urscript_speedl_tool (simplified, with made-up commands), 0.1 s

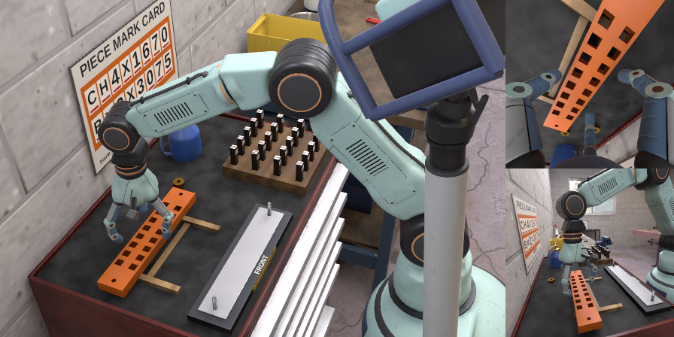R -249 878 885, 0 100 -1, -92 1 40, 93, tips 0 -55 147, 47 27 146, -48 28 147. Base. Camera 933, -1 64 77, 100 2 0

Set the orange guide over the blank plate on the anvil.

speedl(in_tool([0.000, 0.000, 0.000, 0.00, 0.00, 0.00]), a=5)
rq_move(87)
set_thumb([0.000, 0.000, 0.000])
set_index([0.000, 0.000, 0.000])
set_middle([0.000, 0.000, 0.000])
set_base([0.000, 0.000, 0.00])
